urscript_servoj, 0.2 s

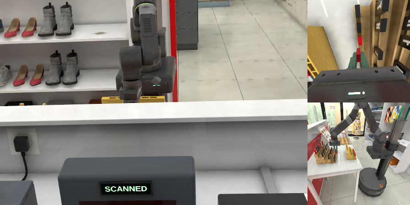R joints -9 51 78 0 52 -80, 617 21 80, 0 0 -100, 100 -2 0, 11. Torso joints 475. Base. Camera 2020 252 751, -91 -10 -40, -9 99 -5
servoj([-0.1542, 0.8822, 1.3577, 0.0018, 0.9013, -1.3935])
rq_move(230)
set_torso([0.475])
set_base([0.000, 0.000, 0.0000])

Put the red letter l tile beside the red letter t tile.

servoj([-0.1370, 0.7715, 1.4421, 0.0014, 0.9291, -1.4192])
rq_move(239)
set_base([0.000, 0.000, 0.0001])
